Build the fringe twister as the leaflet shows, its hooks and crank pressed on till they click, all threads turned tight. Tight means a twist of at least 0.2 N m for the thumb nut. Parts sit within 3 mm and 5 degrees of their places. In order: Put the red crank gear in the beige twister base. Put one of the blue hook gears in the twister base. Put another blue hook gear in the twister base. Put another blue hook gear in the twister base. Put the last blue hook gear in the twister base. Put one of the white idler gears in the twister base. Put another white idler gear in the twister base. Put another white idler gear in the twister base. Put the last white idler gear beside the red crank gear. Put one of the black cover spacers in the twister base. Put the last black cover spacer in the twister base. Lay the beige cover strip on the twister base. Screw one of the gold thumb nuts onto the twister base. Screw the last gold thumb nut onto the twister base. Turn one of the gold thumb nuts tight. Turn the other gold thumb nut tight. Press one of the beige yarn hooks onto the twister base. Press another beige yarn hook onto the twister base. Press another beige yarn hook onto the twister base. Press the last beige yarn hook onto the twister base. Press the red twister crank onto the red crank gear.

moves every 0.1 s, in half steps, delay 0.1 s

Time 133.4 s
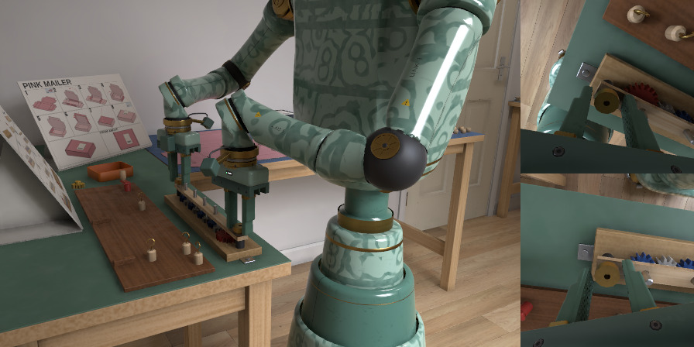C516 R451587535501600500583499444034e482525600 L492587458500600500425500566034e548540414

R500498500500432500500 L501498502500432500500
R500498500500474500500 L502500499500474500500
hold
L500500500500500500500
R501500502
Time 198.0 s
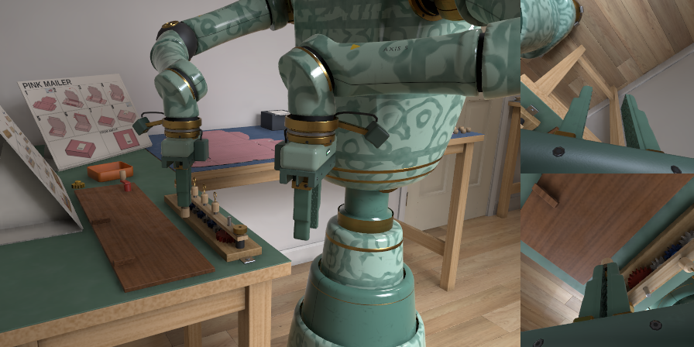C516 R466574461500600499507501600003e453502529 L517564403500600500464500407035e582499372

R492488540502460499500
R492496540500462500500
R492498540500462500500
R492500540500460500500
R491500539502460499500
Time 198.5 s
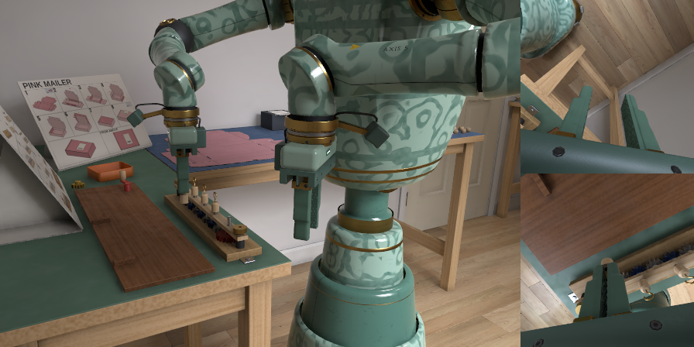C516 R464572471501600499472501596003e449500540 L517564403500600500464500407035e582499372

R492500540502462499500
R492500540500462500500
R492500540500462500500
R491500539501462502500
R491498539501462502500
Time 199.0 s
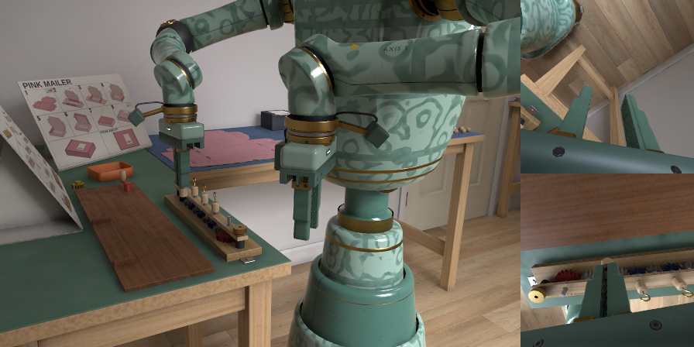C516 R462572481501600499440501580003e448501550 L517564403500600500464500407035e582499372

R492498540500462500500
R492500540500462500500
R492500540500462500500
R492500540502462499500
R492500540502462499500
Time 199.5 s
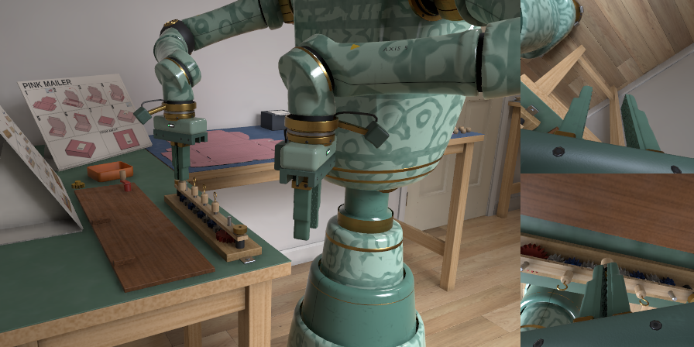C516 R460572492501600499416501555003e448500561 L517564403500600500464500407035e582499372

R491500539501462502500
R491500539501462502500
R492500540500462500500
R492498540500460500500
R492498540500462500500
